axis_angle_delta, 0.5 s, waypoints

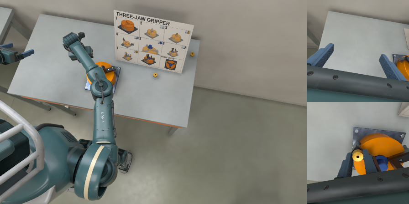R 544 94 117, 1 0 -100, 36 -93 0, 25. L 487 384 239, 74 -6 -67, -8 -100 0, 110. Base. Camera 150 -385 1079, 25 7 -97, 23 -97 -1

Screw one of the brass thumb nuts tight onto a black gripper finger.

right position: -0.1 0.0 -0.2; rotation: 0.00 0.01 -1.00 59.9; gripper: 0.0
left position: 0.0 0.0 0.0
base: 0.0 0.0 0.0
